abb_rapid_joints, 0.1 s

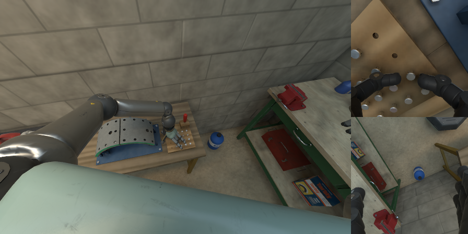R joints 134 -12 93 116 75 41 71, 358 -492 1359, 0 0 -100, 0 100 0, 126, tips 0 -75 145, 23 74 147, 0 74 147, -23 74 147. L joints 61 21 -103 73 -59 -19 29, 484 112 829, 0 -1 -100, 37 93 -1, 20, tips 0 20 129, 23 -102 129, 0 -18 130, -23 -102 129. Torso joints 937. Base. Head 10 56. Camera 126 12 1651, 55 10 -83, 17 -98 0
T_ROB_R: MoveAbsJ [133.6,-11.7,93.1,115.8,74.5,40.6,71.4], vmax, fine, tool0;
T_ROB_R: g_MoveTo 126.1;
T_ROB_R: Set_thumb [0.0,-75.3,145.1];
T_ROB_R: Set_index [23.0,73.7,146.7];
T_ROB_R: Set_middle [0.0,73.7,146.7];
T_ROB_R: Set_ring [-23.0,73.7,146.7];
T_ROB_L: MoveAbsJ [60.9,20.6,-103.1,73.2,-58.8,-19.1,28.7], vmax, fine, tool0;
T_ROB_L: g_MoveTo 20.5;
T_ROB_L: Set_thumb [0.0,19.8,129.2];
T_ROB_L: Set_index [23.0,-102.2,129.3];
T_ROB_L: Set_middle [0.0,-18.4,130.5];
T_ROB_L: Set_ring [-23.0,-102.5,129.1];
Set_torso [937.0];
Set_base [0.0,0.0,0.0];
Set_head [10.0,56.0];

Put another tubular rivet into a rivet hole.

T_ROB_L: MoveAbsJ [60.8,20.7,-103.2,73.0,-58.6,-19.1,28.6], vmax, fine, tool0;
T_ROB_L: g_MoveTo 11.3;
T_ROB_L: Set_thumb [0.0,15.4,129.2];
T_ROB_L: Set_index [23.0,-102.2,129.2];
T_ROB_L: Set_middle [0.0,-13.8,131.3];
T_ROB_L: Set_ring [-23.0,-102.4,129.1];
Set_base [0.0,-0.1,0.0];
Set_head [9.8,56.0];
